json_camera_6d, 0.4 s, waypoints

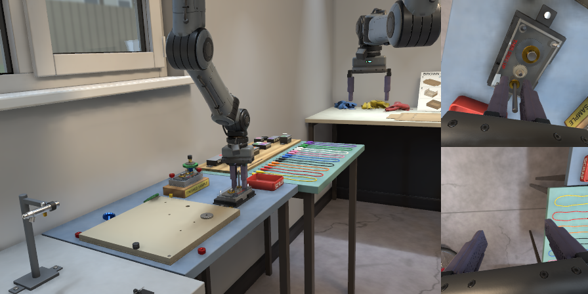R 460 -156 1255, 6 98 21, -91 -4 40, 94. L 61 118 1307, 5 98 21, -96 -1 29, 22. Base. Camera 1239, -6 -98 -21
{"right": {"position": [0.460, -0.156, 1.255], "rotation": [-0.402, 0.217, -0.890, -0.914, -0.036, 0.404], "gripper": 0.094}, "left": {"position": [0.061, 0.118, 1.307], "rotation": [-0.288, 0.215, -0.933, -0.956, -0.013, 0.293], "gripper": 0.022}, "base": [0.000, 0.000, 0.000]}

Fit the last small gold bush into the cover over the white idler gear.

{"right": {"position": [0.460, -0.156, 1.255], "rotation": [-0.402, 0.217, -0.890, -0.914, -0.036, 0.404], "gripper": 0.094}, "left": {"position": [0.050, 0.097, 1.271], "rotation": [-0.330, 0.214, -0.919, -0.942, -0.022, 0.334], "gripper": 0.022}, "base": [0.000, 0.000, 0.000]}
